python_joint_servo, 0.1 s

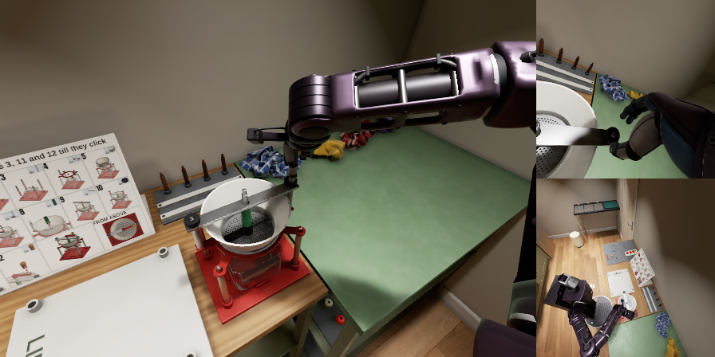R joints 130 45 -122 119 75 -72 89, 498 -162 282, 0 0 -100, 97 -26 0, 39, tips 12 14 104, 20 65 105, 5 65 105, -8 33 55, -18 33 50. Torso joints 724. Base. Head -14 41. Camera 133 -23 594, 73 -18 -66, -24 -97 0
arm.servo_j([2.261, 0.786, -2.134, 2.072, 1.305, -1.250, 1.553])
arm.gripper.move(0.039)
arm.move_thumb(0.012, 0.014, 0.104)
arm.move_index(0.020, 0.065, 0.105)
arm.move_middle(0.005, 0.065, 0.105)
arm.move_ring(-0.008, 0.033, 0.055)
arm.move_little(-0.018, 0.033, 0.050)
torso.move(0.724)
base.move(0.000, 0.000, 0.000)
head.move(-0.244, 0.715)

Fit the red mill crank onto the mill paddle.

arm.servo_j([2.301, 0.787, -2.103, 2.044, 1.370, -1.280, 1.498])
arm.move_thumb(0.013, 0.014, 0.104)
arm.move_middle(0.005, 0.066, 0.105)
arm.move_ring(-0.008, 0.034, 0.055)
arm.move_little(-0.018, 0.033, 0.049)
base.move(0.000, 0.000, -0.001)
